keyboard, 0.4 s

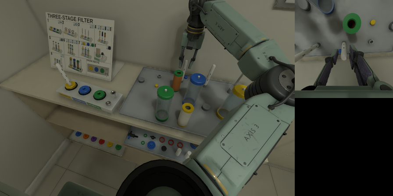R 188 356 533, 0 100 0, -93 0 37, 32. Base. Head 18 49. Camera 1327, 0 75 66, 100 0 0

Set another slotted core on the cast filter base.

> x24
